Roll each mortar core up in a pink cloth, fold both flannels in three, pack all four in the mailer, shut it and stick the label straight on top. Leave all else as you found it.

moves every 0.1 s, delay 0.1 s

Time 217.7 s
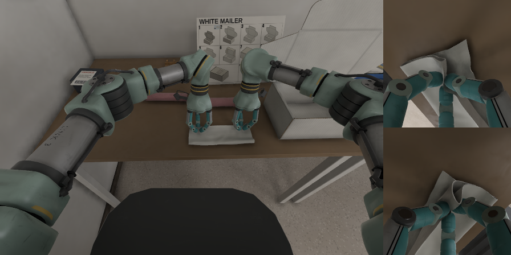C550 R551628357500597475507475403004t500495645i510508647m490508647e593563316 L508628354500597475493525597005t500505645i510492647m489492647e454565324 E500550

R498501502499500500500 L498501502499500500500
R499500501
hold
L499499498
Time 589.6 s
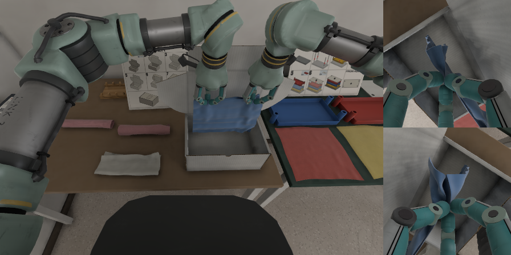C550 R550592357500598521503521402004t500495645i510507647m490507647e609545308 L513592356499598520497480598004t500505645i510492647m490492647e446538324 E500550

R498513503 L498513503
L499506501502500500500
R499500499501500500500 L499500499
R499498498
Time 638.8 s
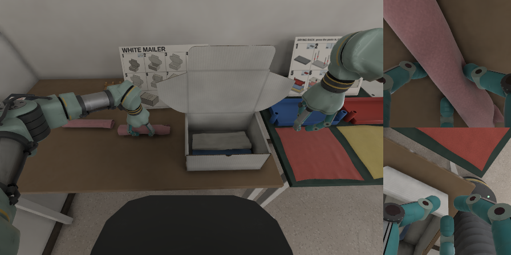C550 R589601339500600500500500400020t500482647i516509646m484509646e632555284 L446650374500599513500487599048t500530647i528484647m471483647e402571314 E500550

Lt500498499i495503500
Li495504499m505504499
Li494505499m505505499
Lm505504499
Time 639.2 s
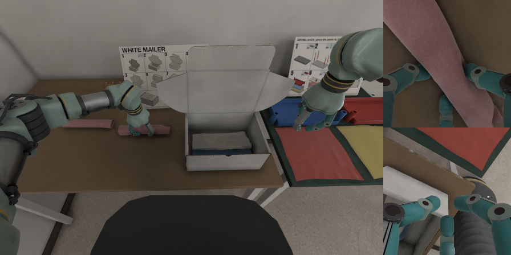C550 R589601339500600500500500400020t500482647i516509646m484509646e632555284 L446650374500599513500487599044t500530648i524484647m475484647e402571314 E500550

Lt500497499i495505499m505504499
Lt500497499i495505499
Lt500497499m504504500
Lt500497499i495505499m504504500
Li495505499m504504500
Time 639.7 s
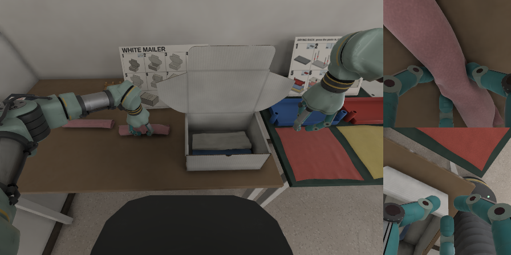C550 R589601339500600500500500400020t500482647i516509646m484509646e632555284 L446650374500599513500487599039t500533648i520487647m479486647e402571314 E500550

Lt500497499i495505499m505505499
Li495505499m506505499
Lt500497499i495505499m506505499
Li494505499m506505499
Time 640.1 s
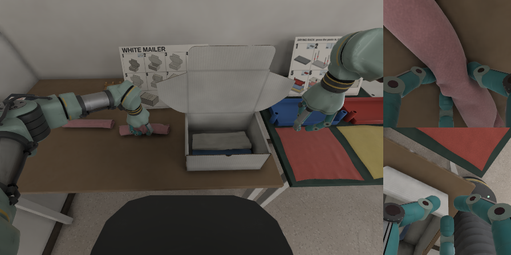C550 R589601339500600500500500400020t500482647i516509646m484509646e632555284 L446651374500599513500487599035t500534648i517488648m482488648e402571314 E500550

Lt500497499i494506499m506505499
Li494506499m506505499
Lt500497499i494506499m506505499
Li493506498m507506498
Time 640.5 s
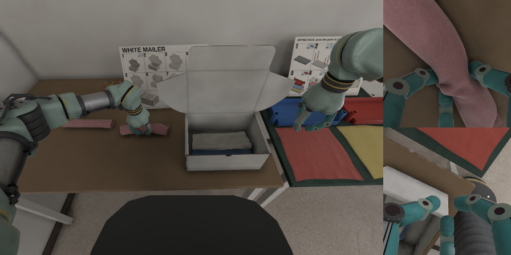C550 R589601339500600500500500400020t500482647i516509646m484509646e632555284 L446650374500599513500487599030t500536648i513490648m486490648e402571314 E500550

Lt500497499i492507498m507506498
Li496504498m507506498
Li496505498m504504498
Lt500490497i490508493m509507494
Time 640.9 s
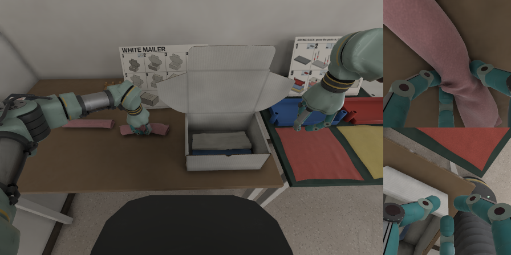C550 R589601339500600500500500400020t500482647i516509646m484509646e632555284 L446650374500599513500487599026t500539648i510492649m490493648e402571314 E500550

Lt500484496i484511490m515510490
Lt500481494i481513487m518512487
hold
hold
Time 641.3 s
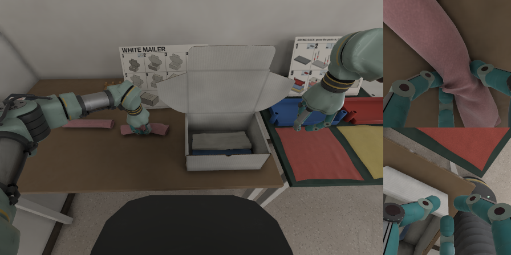C550 R589601339500600500500500400020t500482647i516509646m484509646e632555284 L446651374500599513500487599024t500539648i508493648m492493647e402571314 E500550

Lt500497499i497504498m503503498
Lt500491498i491508495m509507495
Lt500486496i485511490m515510490
Lt500483495i482512488m518512488
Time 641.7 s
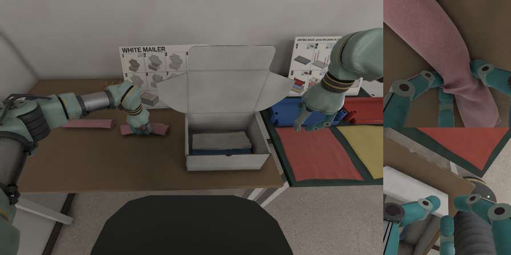C550 R589601339500600500500500400020t500482647i516509646m484509646e632555284 L446650374500599513500487599025t500539647i508493648m491494647e402571314 E500550

hold
Lt500483495
hold
hold
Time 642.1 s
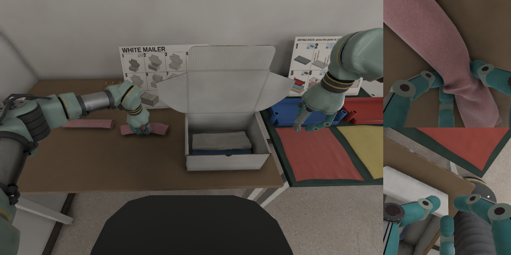C550 R589601339500600500500500400020t500482647i516509646m484509646e632555284 L446650374500599513500487599024t500539647i508493647m491494647e402571314 E500550

hold
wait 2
Li483512488
hold
hold
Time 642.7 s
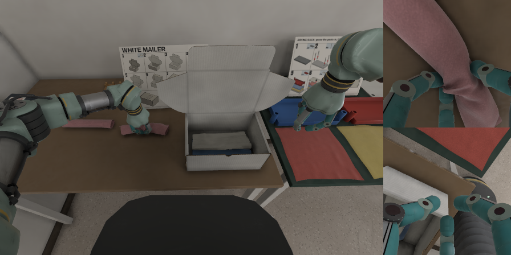C550 R589601339500600500500500400020t500482647i516509646m484509646e632555284 L446651374500599513500487599024t500539647i507493647m491494647e402571314 E500550

hold
hold
hold
hold
hold
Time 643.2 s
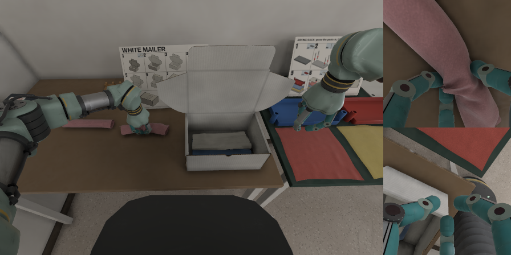C550 R589601339500600500500500400020t500482647i516509646m484509646e632555284 L446651373500599513500487599024t500539647i507493647m492494647e402571314 E500550

hold
hold
hold
hold
hold
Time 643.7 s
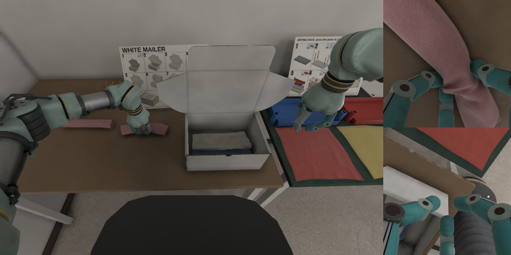C550 R589601339500600500500500400020t500482647i516509646m484509646e632555284 L446651373500599513500487599024t500539647i507493647m492494647e402571314 E500550

hold
hold
hold
hold
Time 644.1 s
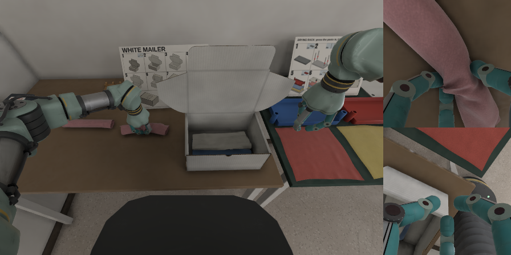C550 R589601339500600500500500400020t500482647i516509646m484509646e632555284 L446651373500599513500487599024t500539647i507493647m492494647e402571314 E500550

hold
hold
hold
hold
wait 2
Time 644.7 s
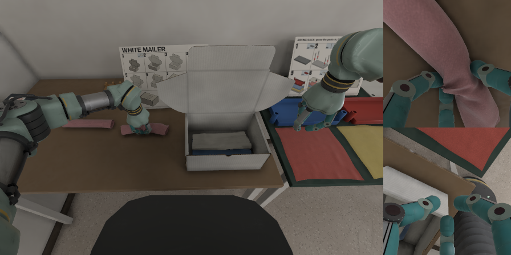C550 R589601339500600500500500400020t500482647i516509646m484509646e632555284 L446651373500599513500487599024t500539647i507493647m492494647e402571314 E500550

hold
hold
hold
hold
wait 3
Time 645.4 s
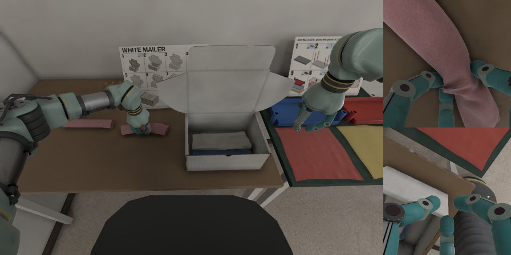C550 R589601339500600500500500400020t500482647i516509646m484509646e632555284 L446651373500599513500487599024t500539647i507493647m492494647e402571314 E500550

hold
hold
hold
hold
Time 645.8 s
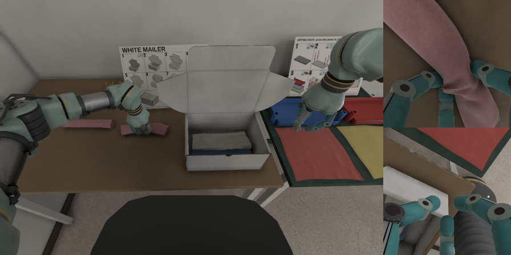C550 R589601339500600500500500400020t500482647i516509646m484509646e632555284 L446651373500599513500487599024t500539647i507493647m492494647e402571314 E500550

hold
hold
Lt500492500i501502499m499501499
Lt500496502i505500500m496499500
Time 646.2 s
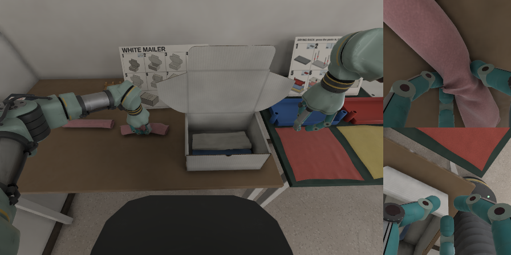C550 R589601339500600500500500400020t500482647i516509646m484509646e632555284 L446651373500599513500487599024t500539647i507493647m491494647e402571314 E500550

Lm496499500
Lt500495502i505500500m496499500
Li504499500m496499500
Lt500495502i504499500m496499500
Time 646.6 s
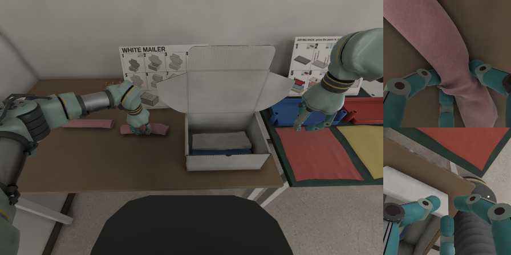C550 R589601339500600500500500400020t500482647i516509646m484509646e632555284 L446650374500599513500487599030t500538650i513491647m487491647e402571314 E500550

Lt500493501i504499500m496499500
Lt500491500i504499500m496499500
Lt500489498i504499499m496499499
Lt500488498i504499499m496499499
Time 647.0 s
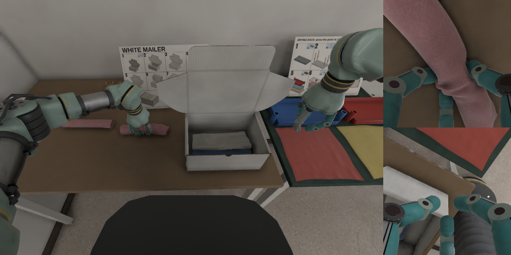C550 R589601339500600500500500400020t500482647i516509646m484509646e632555284 L446650374500599513500487599034t500534652i517488648m483488647e402571314 E500550

Lt500489498i505500499m496499499
Lt500489498i505500499m495500499
Lt500489498i506500500m494500500
Lt500489498i506500500m493500500
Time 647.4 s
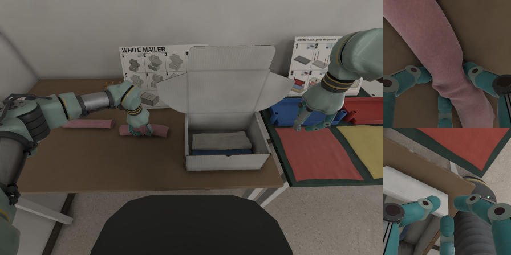C550 R589601339500600500500500400020t500482647i516509646m484509646e632555284 L446650374500599513500487599040t500530651i522484646m479484646e402571314 E500550

Lt500489498i507499500m493500500
Lt500489497
Lt500488497
hold
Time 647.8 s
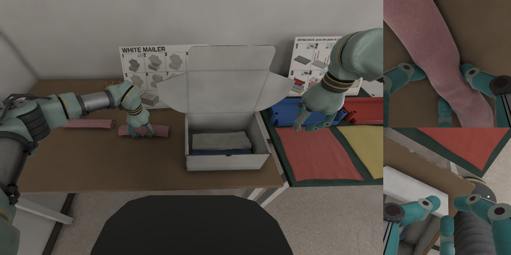C550 R589601339500600500500500400020t500482647i516509646m484509646e632555284 L446650374500599513500487599047t500526651i528480647m472480646e402571314 E500550

Lt500489497
Lt500489497i501504500
Lt500489497
hold
Lt500488497
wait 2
L499496498t500487496
L499493497
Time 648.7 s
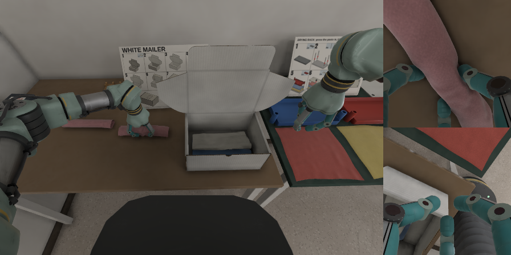C550 R589601339500600500500500400020t500482647i516509646m484509646e632555284 L446650374500599513500487599047t500524652i528478647m472479646e402571314 E500550

L499488497
L500484496t500487496m499505500
L500481495
L500479493
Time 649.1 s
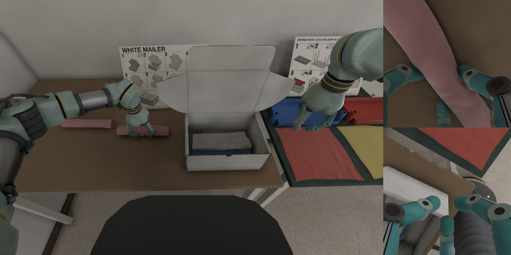C550 R589600337500600500500500400020t500482647i516509646m484509646e632554282 L446647371500599513500488599047t500523651i528477647m472478646e401569312 E500550

L500474489t500487496
L500469484
L501466481501500500500
L502466479t500486495
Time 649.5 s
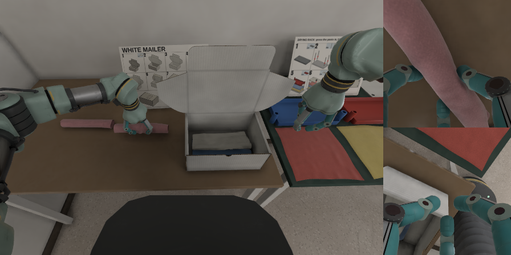C550 R589601339500600500500500400020t500482647i516509646m484509646e632555284 L446640370500599513500487599047t500522652i528477647m472477647e397565313 E500550

L503466478502500500500
L505465479
L508464479502500500500
L513463481
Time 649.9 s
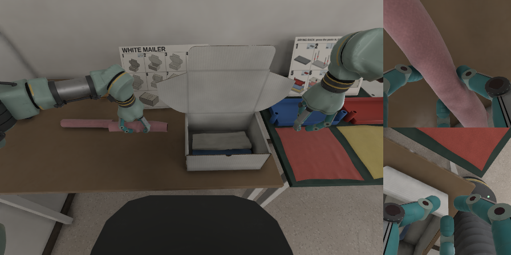C550 R589600337500600500500500400020t500482647i516509646m484509646e632554282 L447627361500599515500485599047t500522651i528476647m472477647e393557308 E500550

L521464482502500500500
L529467484
L536471485502500500500
L540476488
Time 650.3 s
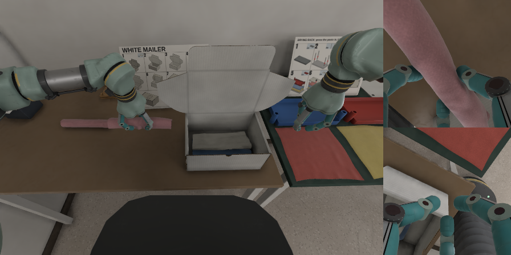C550 R589600337500600500500500400020t500482647i516509646m484509646e632554282 L454615355500598517500483598047t500522651i528476647m472477647e393551309 E500550

L545483490502500500500
L549490492
L552495494502500499500
L553497496502499499500
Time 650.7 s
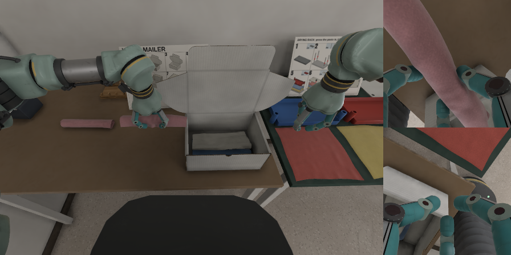C550 R589601339500600500500500400020t500482647i516509646m484509646e632555284 L469610353499598520500480598047t500522651i528476647m472477647e403548317 E500550

L554497498
L554497498502499500500
L554497499502499500500
L554498500502499499500
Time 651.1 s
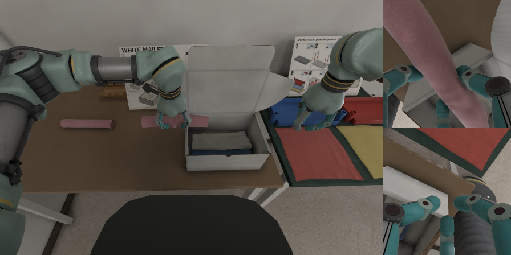C550 R589601339500600500500500400020t500482647i516509646m484509646e632555284 L488609353500598521499479598047t500522651i528476647m472477647e420548324 E500550

L554498501502499499500
R499498499 L552498501502500499500
L546499501502500500500
L540500501502500500500
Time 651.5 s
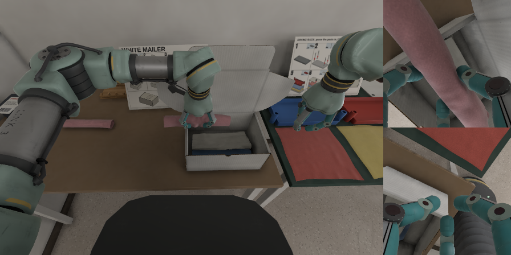C550 R588601339500600500500500400020t500482647i516509646m484509646e631555284 L507609353500597523498477597047t500522651i528476647m472477647e438548328 E500550

L535503501502500499500
L532505502503500499500
L531508503
L529509504502500500500
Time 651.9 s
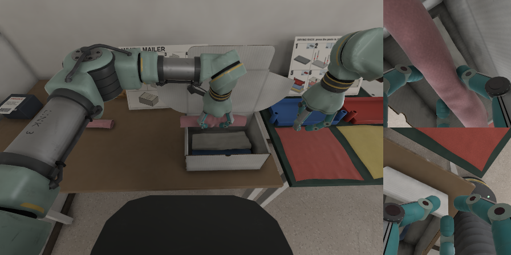C550 R588601339500600500500500400020t500482647i516509646m484509646e631555284 L521611354500597525498475597047t500522651i528476647m472477647e451549328 E500550

L524509503502500500500
L517507503
L509503501
hold
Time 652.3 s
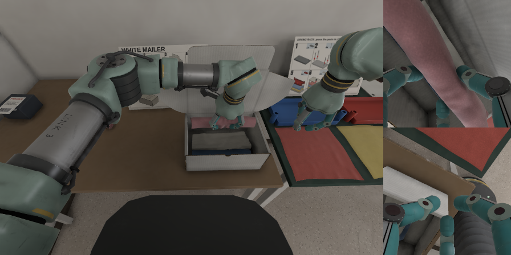C550 R588601339500600500500500400020t500482647i516509646m484509646e631555284 L530614356499596527498473596047t500522651i528476647m472477647e461552326 E500550

hold
hold
hold
L499503500501500500500
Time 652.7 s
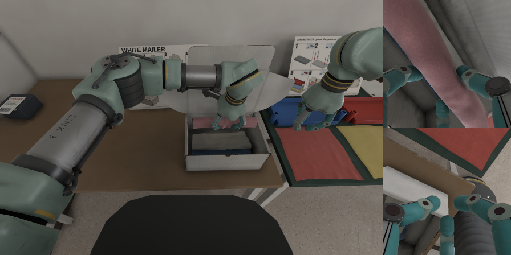C550 R588601339500600500500500400020t500482647i516509646m484509646e631555284 L531615356500596528498472596047t500522651i528476647m472477647e462552326 E500550

L499508501
L499514503502500500500
L499518504502500500500
L498522505503500500500
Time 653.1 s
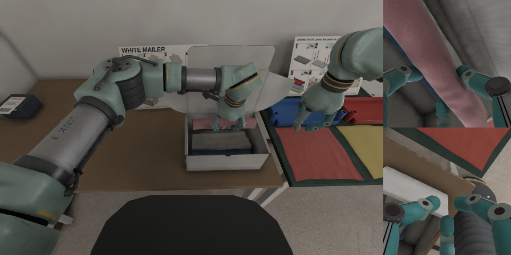C550 R588601339500600500500500400020t500482647i516509646m484509646e631555284 L531618357500596529498471596047t500522651i528476647m472477647e463554326 E500550

L498523505503500500500
L499523504
L499522503502500500500
L499519502502500500500
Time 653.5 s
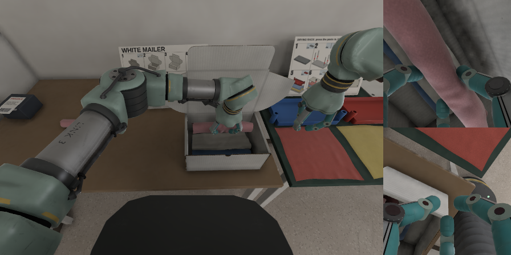C550 R588601339500600500500500400020t500482647i516509646m484509646e631555284 L531626359499595531498469595048t500522651i528476647m472477647e463560326 E500550

L499516501
L499513501
L499513500501500499500
L499513500
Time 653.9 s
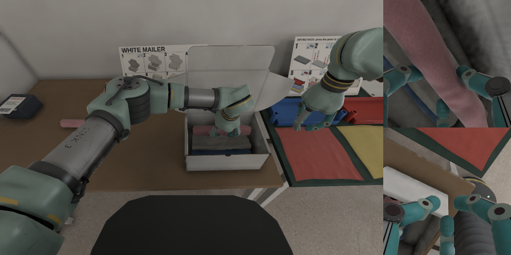C550 R588601339500600500500500400020t500482647i516509646m484509646e631555284 L531633360499594533498467594048t500522651i528476647m472477647e464564325 E500550

L498513500501500500500
L498513500501500500500
L499512500
L500511499
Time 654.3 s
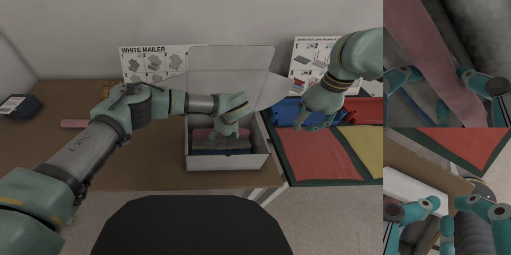C550 R588601339500600500500500400020t500482647i516509646m484509646e631555284 L531639361499594534498466594048t500522651i528476647m472477647e464568324 E500550

L499508499
hold
hold
hold
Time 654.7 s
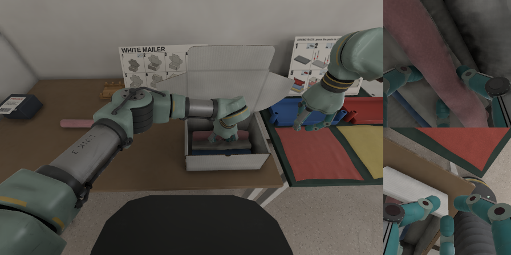C550 R588601339500600500500500400020t500482647i516509646m484509646e631555284 L531642361500594534498466594047t500522651i528476647m472477647e465571324 E500550

L499498499
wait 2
L499500499
L499502499
L499504499e505500499
L499504499e505499499
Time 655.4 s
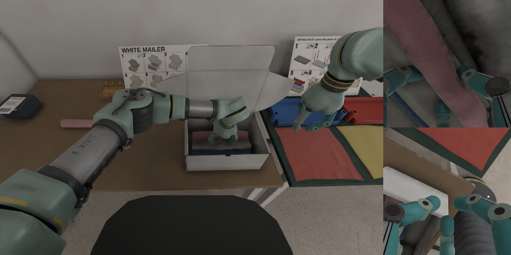C550 R588601339500600500500500400020t500482647i516509646m484509646e631555284 L531643361500594534498466594047t500522651i528476647m472477647e465571324 E500550

Re498505502 L499502499e506498500
hold
hold
hold
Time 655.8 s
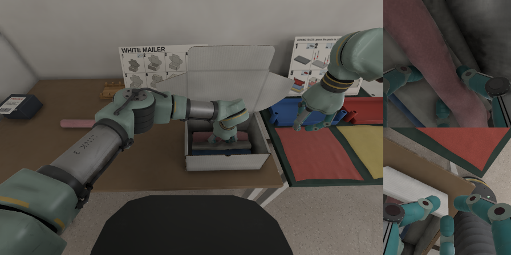C550 R588601339500600500500500400020t500482647i516509646m484509646e631556284 L531645361500594534498466594047t500522651i528476647m472477647e465571324 E500550

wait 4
L498497499
hold
hold
hold
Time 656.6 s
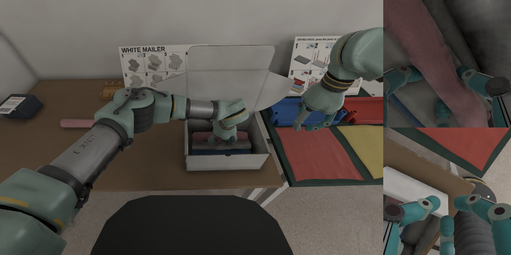C550 R588601339500600500500500400020t500482647i516509646m484509646e631556285 L531645362500594534498466594047t500522651i528476647m472477647e465570324 E500550

Lt500503498i509502500m491502500
Lt500504499i510502501m490501501
Lt500504499i510501501m490500501
Lt500504498i508498500m492497500
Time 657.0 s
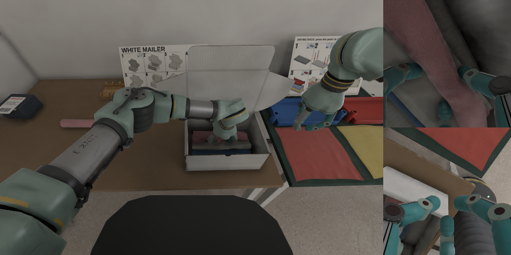C550 R588601339500600500500500400020t500482647i516509646m484509646e631556285 L531644362500594534498466594054t500524650i535478647m466478647e465570324 E500550

L499499499t500504498i506497499m494497499
Lt500504498i505497499m494497499
Lt500504498i504498499
Lt500505499m497499500
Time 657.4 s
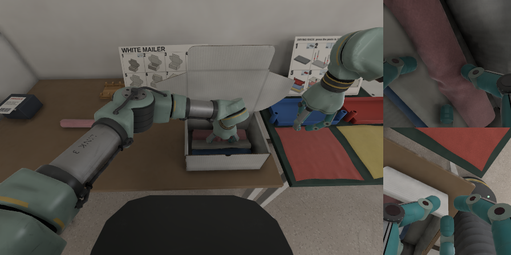C550 R588601339500600500500500400020t500482647i516509646m484509646e631556285 L531644362500594534498466594069t500529648i543475647m458475647e465570324 E500550

hold
hold
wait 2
L499496499
L499494499
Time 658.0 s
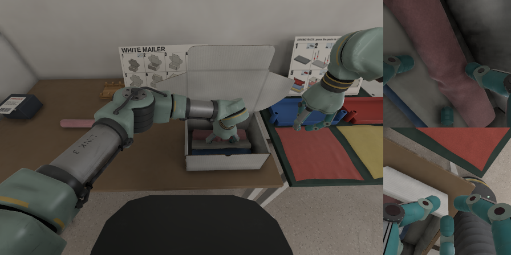C550 R588601339500600500500500400020t500482647i516509646m484509646e631556285 L531644362500594534498466594076t500533647i545474646m455474647e465570324 E500550

L499490499
L499487498
L499484498
L499482498
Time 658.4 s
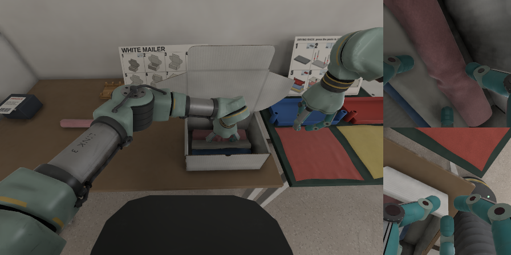C550 R588601339500600500500500400020t500482647i516509646m484509646e631556285 L531642362500594534498466594076t500533647i545474646m455474647e465568324 E500550

L499478498
L499474497499500500500
L500472495
L499471494498500500500
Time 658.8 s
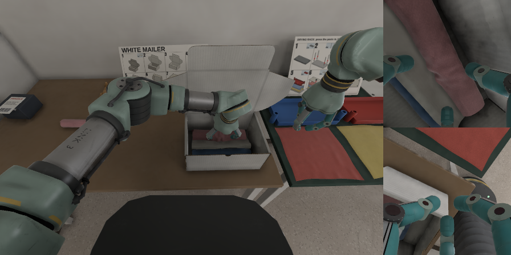C550 R588601339500600500500500400020t500482647i516509646m484509646e631556285 L531635361500594534498466594076t500533647i545474646m455474647e464564325 E500550

L498470491497500500500
L497468490496500500500
L494466486496500500500
L490466481495500500500
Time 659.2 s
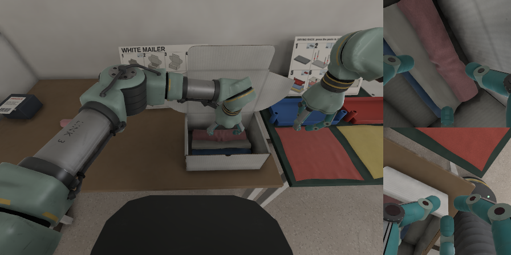C550 R588601339500600500500500400020t500482647i516509646m484509646e631556285 L531625359500595531498469595076t500533647i545474646m455474647e463556326 E500550

L481469478494500500500
L470474477494500500500
L456482481
L445488487497501501500
